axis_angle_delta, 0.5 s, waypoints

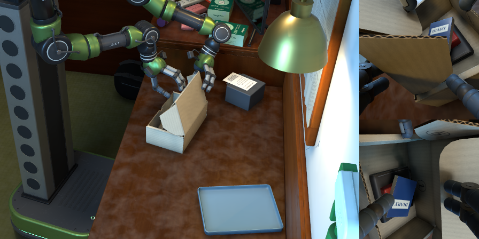R 414 66 840, 71 -3 -70, 70 -6 71, 58, tips 0 -38 146, 12 37 147, -12 37 146. L 487 135 816, 11 -85 -51, -70 30 -65, 67, tips 0 41 145, 12 -44 147, -12 -43 147. Base. Camera 916 -1475 1955, -23 76 -61, 94 33 4

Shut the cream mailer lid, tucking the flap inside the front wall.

right position: -4.0 -1.0 5.2; rotation: -0.19 -0.98 0.03 7.7; gripper: 6.8; thumb: 0.0 -0.4 0.0; index: 0.0 0.4 0.0; middle: 0.0 0.6 0.0
left position: 0.2 -0.1 -0.2; rotation: -0.14 -0.93 0.33 1.2; thumb: 0.0 0.3 0.0; index: 0.0 0.3 0.0; middle: 0.0 0.2 0.0
base: 0.0 0.0 0.0
